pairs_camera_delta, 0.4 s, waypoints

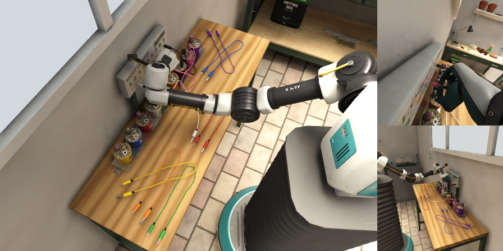R -109 -241 1157, -22 9 97, 47 -86 19, 0, tips 16 36 106, 19 55 108, 7 45 63, -10 43 56, -22 41 51. Base. Camera 1064, -1 -51 -86

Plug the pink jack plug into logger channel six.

position x=-3 y=+0 z=+0 rotation rx=+0.5 ry=+0.3 rz=+1.5 grip=+1 thumb thumb_x=+5 thumb_y=+24 thumb_z=-16 index index_x=+5 index_y=-22 index_z=-17 middle middle_x=+0 middle_y=-1 middle_z=+1 ring ring_x=+0 ring_y=-1 ring_z=+0 little little_x=+0 little_y=+0 little_z=+0 | base forward=+0 left=+0 turn_left=+0.0
